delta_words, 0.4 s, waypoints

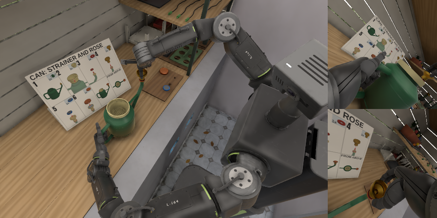R -53 599 644, 0 100 -1, -4 1 100, 46, tips 12 9 105, 20 68 106, 5 68 106, -8 35 48, -18 35 44. L -177 735 412, 55 -1 84, 84 1 -55, 0, tips 57 -79 67, 19 -36 49, 4 -35 44, -10 -35 44, -24 -39 54. Base. Camera 834, 7 81 59, 100 -9 0

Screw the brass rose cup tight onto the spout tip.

R left 1 up 1 near 1 cw 3 open 7t501496500i500504500m500504500r500500500l500500500 L down 1 tipnear 1t497498500i500498498m500497499r500499498l500500498 B500500500
